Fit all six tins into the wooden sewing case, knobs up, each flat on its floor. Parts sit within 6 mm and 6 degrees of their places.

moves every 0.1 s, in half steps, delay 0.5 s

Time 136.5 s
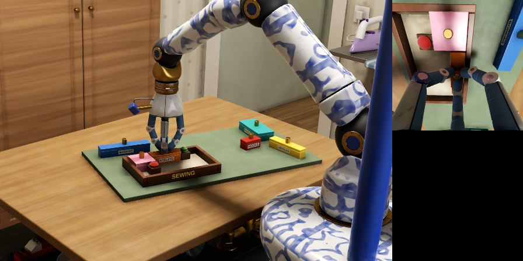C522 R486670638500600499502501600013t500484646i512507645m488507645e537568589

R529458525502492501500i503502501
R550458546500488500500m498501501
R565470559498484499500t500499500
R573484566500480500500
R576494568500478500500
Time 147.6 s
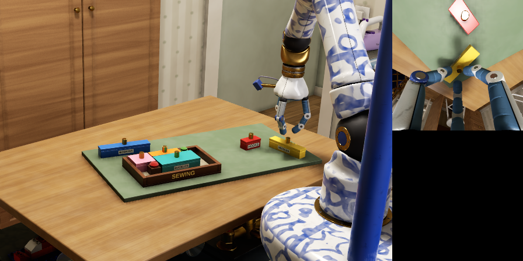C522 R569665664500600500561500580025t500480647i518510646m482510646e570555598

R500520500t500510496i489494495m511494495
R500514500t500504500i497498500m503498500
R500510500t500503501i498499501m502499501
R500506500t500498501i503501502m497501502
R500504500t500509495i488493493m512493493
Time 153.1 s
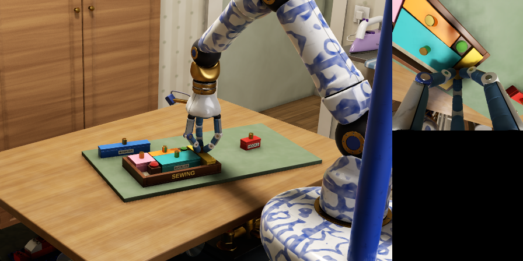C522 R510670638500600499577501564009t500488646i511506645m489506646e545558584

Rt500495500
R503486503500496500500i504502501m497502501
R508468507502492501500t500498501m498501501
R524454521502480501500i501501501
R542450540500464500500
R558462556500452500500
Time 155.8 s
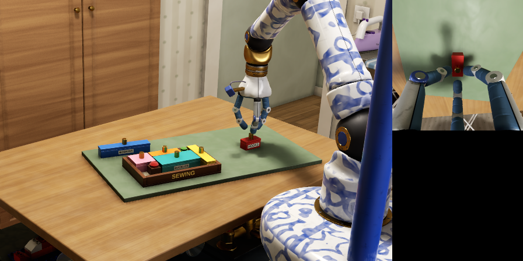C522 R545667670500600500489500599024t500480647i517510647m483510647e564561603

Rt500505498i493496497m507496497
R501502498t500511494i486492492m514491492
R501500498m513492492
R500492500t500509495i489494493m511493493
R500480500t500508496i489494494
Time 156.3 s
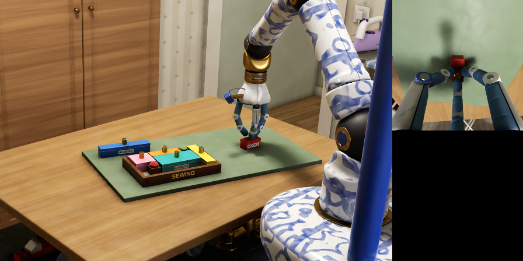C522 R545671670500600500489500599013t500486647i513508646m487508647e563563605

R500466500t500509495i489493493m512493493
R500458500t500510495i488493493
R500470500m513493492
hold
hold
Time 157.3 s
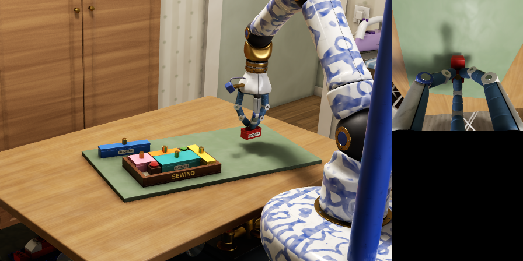C522 R545664670500600500489500599008t500489646i511506645m490506645e565561602

R428484437500462500500
R422492435500456500500
R420498433498450499500
R422500432497448500500
R423498433499448502500
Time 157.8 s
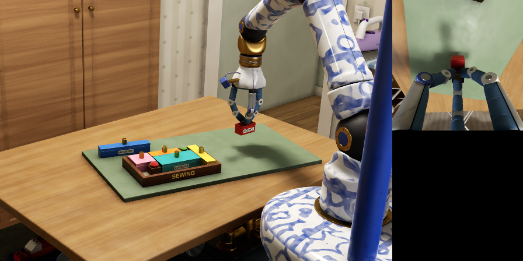C522 R538658665500600500479500598008t500489646i511506645m490506645e564558598

R422498435499446502500
R420500433500444500500
R420500433500446500500
R423498433499448502500e480506493
R423500433499450502500e477510496
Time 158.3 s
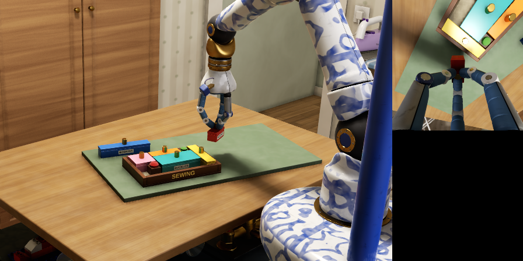C522 R517657647501600500439500579008t500489646i511506645m490506645e559554590

R423502433499452502500
R422502435499456502500
R432506444500464500500
R446514453500474500500
R464520468499484502500
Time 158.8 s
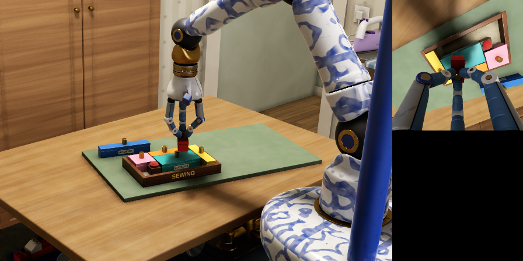C522 R495657629500600500408500539008t500489646i511506645m490506645e553555587

R480522483500492503500
R494516495
hold
R500498500500500500500
R500498500
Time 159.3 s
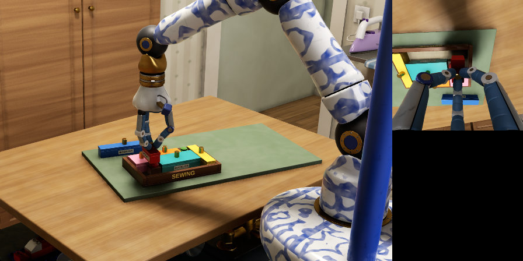C522 R477659614501600500400501507008t500489646i511506645m490506645e544560585

hold
R502502501
R502506501
R501510498i487492492m512492492
R501514498
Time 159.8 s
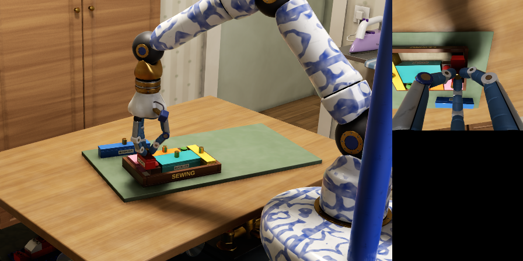C522 R476662613500600500400500504008t500489646i511506645m490506645e542561585

R500522500
R500528500
R500526500500498500500
R500518500t500511495m513492492
Ri486492492
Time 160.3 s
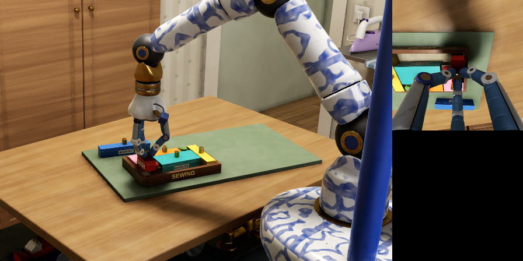C522 R476664612500600500400500504008t500488646i511506645m490506645e542561585

Rt500511494
Ri487492492
Rt500510495i488493493m512492493
R498500499t500507497i491495495m509494495
R498502499t500502499i497498498m503498498
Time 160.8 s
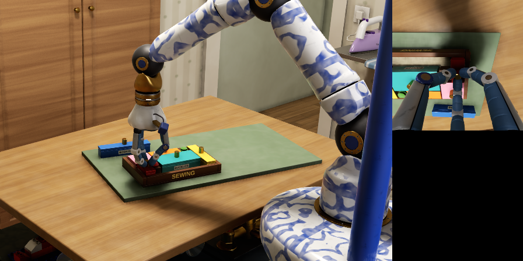C522 R476670613500600500400500504008t500488646i511506645m490506645e540564587

R501502498t500499500i501500500m500501500
Ri501501500m499501500
R500500500t500498500i501501500m499501500
Rt500498500i502501500m498501500
R500500500t500494500i505502500m495502500
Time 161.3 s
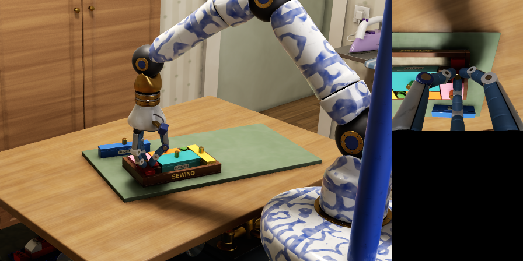C522 R476670612500600500400500504008t500488646i511506646m489506646e540564587

Ri505503500m495502500
Rm496502500
R499484504500496500500t500498501
R495466512500492500500i501501501m499501501
R484458537502478501500t500499500
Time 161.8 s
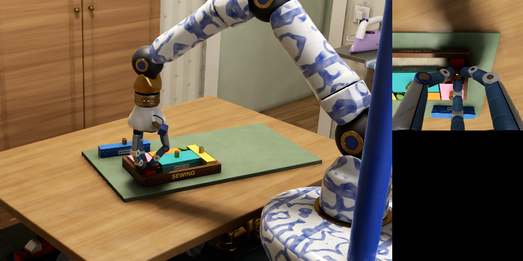C522 R476670612500600500400500504014t500485646i513507646m487508646e540564587

R472460566502462501500
R465474583502452501500
R462486589503444503500
R458496591503442503500
R458500594503442503500
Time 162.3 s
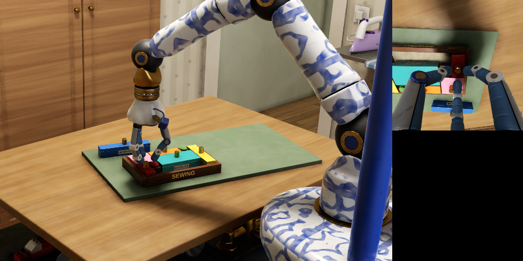C522 R475665614500600500400500499024t500480647i518510646m483510646e541563587

R462508586505450504500
R468514573505462504500
R478520550503476503500
R488526526502488501500
R495518512502494501500
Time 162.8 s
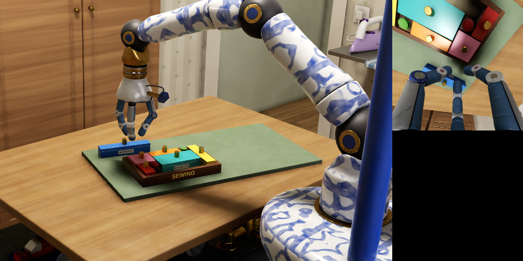C522 R465660637499600501412499452025t500480646i518510647m482510647e536576598

hold
hold
hold
R500512497
R500522497t500502500i497498500m503499500
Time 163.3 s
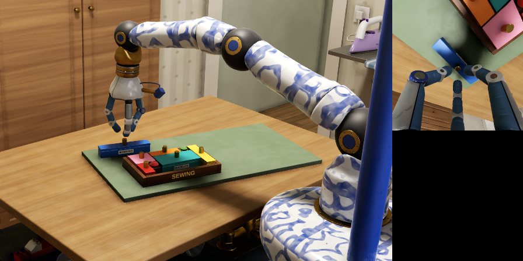C522 R459665651497600502428499431025t500480646i518510647m482510647e529596605

R500524497t500503499i496497498m505497498
R498522499t500509496i488493494m512493494
R500516500t500504500i496498500m504498500
R500510500m501499502
Rt500499501i499500500m501500500
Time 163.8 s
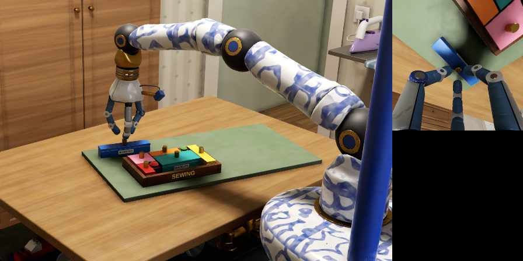C522 R459667651496600502428499430025t500480646i518510647m482510647e529596605

R500504500t500510494i485491490m515491490
Rt500523486i472484478m528484477
R501498498t500524485i471483477m529483476
R500490500t500524486
R500480500t500524485i472483477m528484477
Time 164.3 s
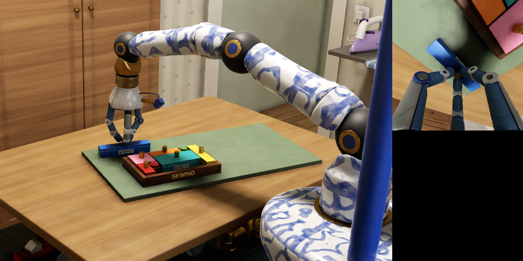C522 R459672651496600502428499430013t500485646i512507646m488507646e528598605

R500466500
R500458500
R501470498
hold
R502498501
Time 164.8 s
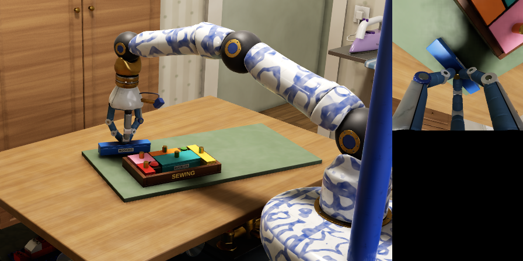C522 R459671651496600502428499430006t500487645i509506644m492505644e528598605

Rt500523486i473483478m527484478
R501496498
R505482494
R513468488
R533462471501498498500
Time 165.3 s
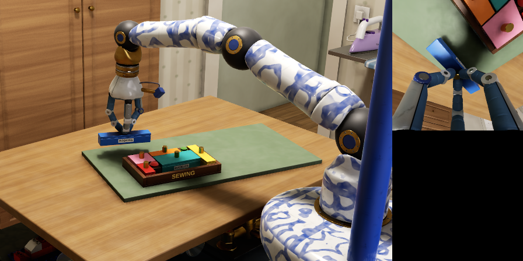C522 R459664651496600502428499430006t500487645i509506644m492505644e529595604

R555464452501496498500t500522486i474483478m526484479
R571474440500494497500
R575486435500494497500t500522487i475483479
R576494434498494499500
R576496434497494497500
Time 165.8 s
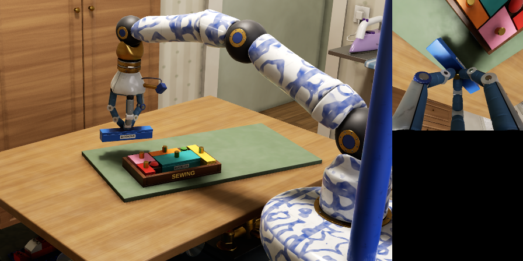C522 R461660649496600503428499430006t500487645i509506644m492505644e530591604

R575498435498494496500m525485480
R569502438498494496500
R557514449t500522487i475484480m524486481
R543526463498496499500
R523530480
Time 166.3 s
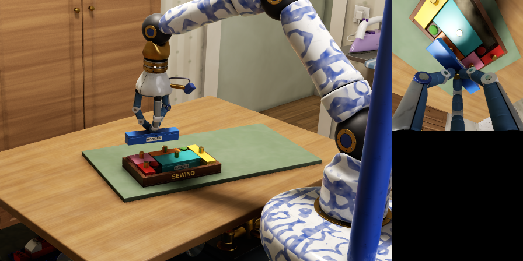C522 R480655633497600503432500427006t500487645i509505644m492505644e548565597

R509526492t500521487i476484481
R503518497
R500506500498500499500
hold
hold
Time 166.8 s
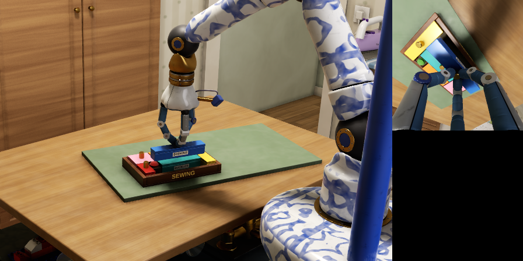C522 R495659619498600503435501424006t500487645i509505644m492505644e558553588

R500502500
R500506500
R500510500
R500514500
R500522500
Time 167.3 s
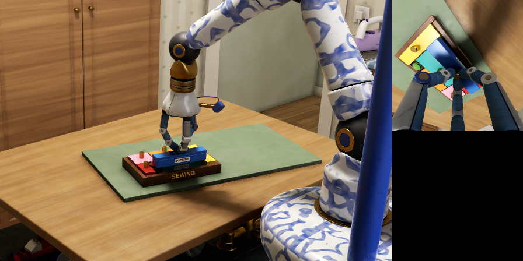C522 R496662619499600502435501424006t500487645i509505644m492505644e558554589

R500530500
R499526502
R500516500
R500506500m523485482
R500502500
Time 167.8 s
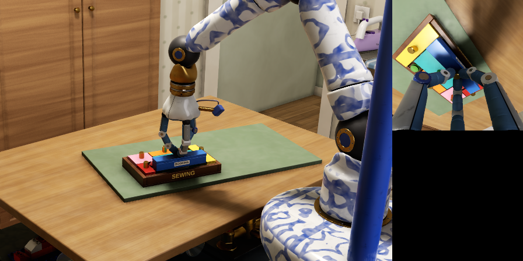C522 R496665619499600502436501424006t500487645i509505644m492505644e557555589

hold
hold
R500500500t500517491i481487487m518489488
R500502500500498500500t500506497i493495496m507496496
Rt500499500i501500500m499500500
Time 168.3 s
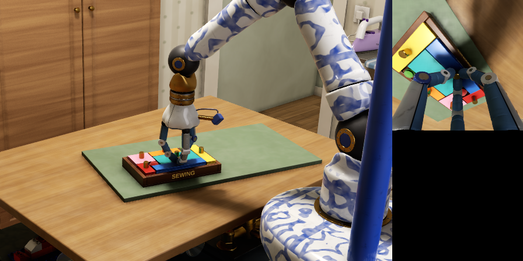C522 R495670619499600502435501424006t500487645i509505644m491505644e555557591

Rt500499500i501501500
Rt500498500i501501500m499501500
Ri502501499m499501499
Rt500497499m498501499
hold
R503486500t500499500i502501501m497502501
R504466498t500498501i505503501m495503501
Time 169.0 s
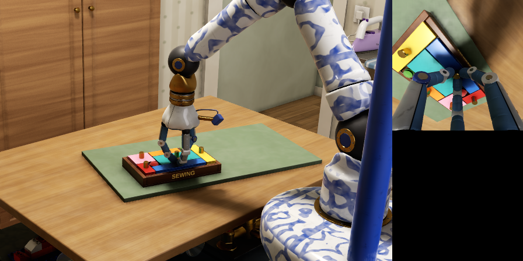C522 R495670619499600502436501423011t500484646i511507645m489506645e555557592

R509444492t500492502i510506502m490506502
R519428485t500486502i514508502m486509502
R536426473498500499500t500482501i517510501m483510501
R553434461t500481500i517510500m482510500
R563446454t500486500i513508500m487508500
R570458447497500497500m492505500
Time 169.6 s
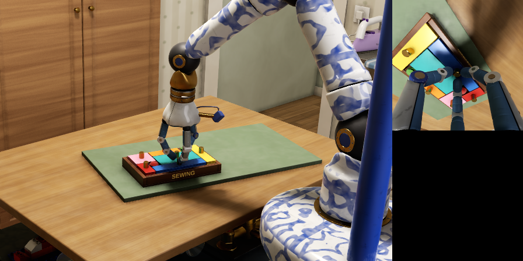C522 R496667619499600502436501423017t500482645i514508645m486508645e556556590

R574470445t500497500
R574478445
R567486450
R558490455497500497500
R544494467
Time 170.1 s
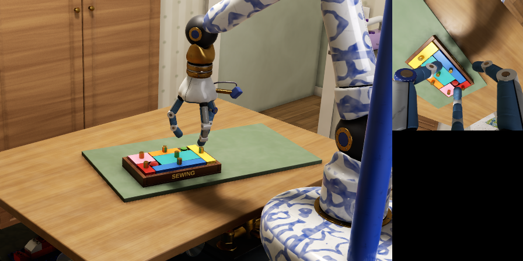C522 R507649610499600502436501423066t500458647i535520646m465520646e569545576

R534496476
R519498487
R507500495
hold
hold
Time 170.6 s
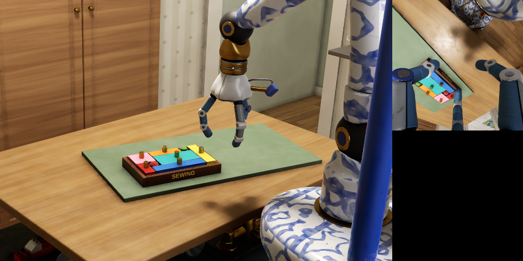C522 R525644596499600501436500423073t500455647i538522647m462522646e581539554

hold
hold
hold
hold
hold
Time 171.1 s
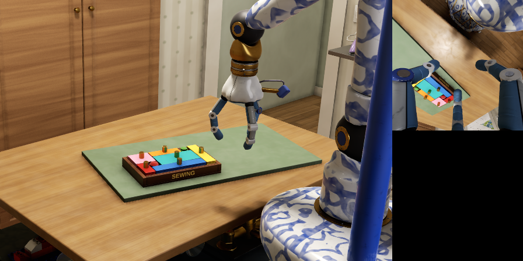C522 R529643593500600500436500423073t500455647i538522647m462522646e584539548

hold
hold
hold
hold
hold
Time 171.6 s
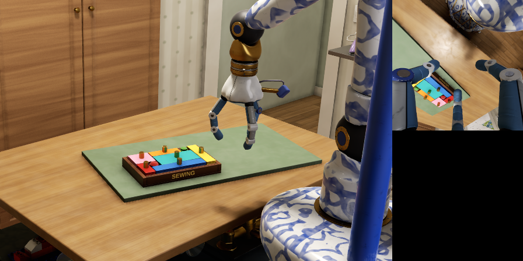C522 R529643593500600500436500423073t500455647i538522647m462522646e584539548

hold
hold
hold
hold
hold
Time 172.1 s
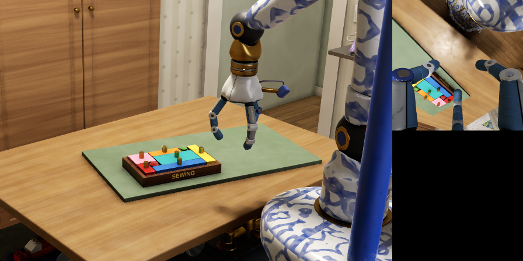C522 R529643593500600500436500423073t500455647i538522647m462522646e584539548

done
